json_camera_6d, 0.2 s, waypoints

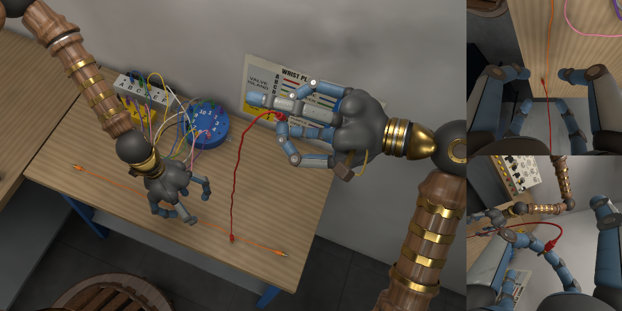R 81 -66 704, -88 -20 44, 25 -97 6, 7, tips 0 -13 162, 116 -1 177, 0 13 161, -115 0 177. L -128 141 1150, 38 57 73, -32 -66 68, 79, tips 0 49 179, 50 0 179, 0 -50 179, -50 0 179. Base. Camera 1243, 5 -45 -89
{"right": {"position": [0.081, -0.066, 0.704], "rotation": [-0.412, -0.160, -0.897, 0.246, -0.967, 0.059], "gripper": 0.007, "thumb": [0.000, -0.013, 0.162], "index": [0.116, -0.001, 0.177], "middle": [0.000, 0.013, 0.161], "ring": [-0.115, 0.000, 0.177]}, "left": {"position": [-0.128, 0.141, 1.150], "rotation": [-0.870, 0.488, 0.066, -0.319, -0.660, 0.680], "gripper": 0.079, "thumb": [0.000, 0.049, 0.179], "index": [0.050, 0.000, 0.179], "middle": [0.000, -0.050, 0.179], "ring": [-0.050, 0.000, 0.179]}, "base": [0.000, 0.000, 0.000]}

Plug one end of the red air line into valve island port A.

{"right": {"position": [0.081, -0.066, 0.704], "rotation": [-0.412, -0.160, -0.897, 0.247, -0.967, 0.059], "gripper": 0.000, "thumb": [0.000, -0.005, 0.155], "index": [0.117, 0.000, 0.176], "middle": [0.000, 0.000, 0.152], "ring": [-0.115, 0.000, 0.177]}, "left": {"position": [-0.107, 0.161, 1.170], "rotation": [-0.876, 0.482, 0.015, -0.344, -0.646, 0.681], "gripper": 0.062, "thumb": [0.000, 0.039, 0.179], "index": [0.040, 0.000, 0.179], "middle": [0.000, -0.040, 0.179], "ring": [-0.039, 0.000, 0.179]}, "base": [0.000, 0.000, 0.000]}
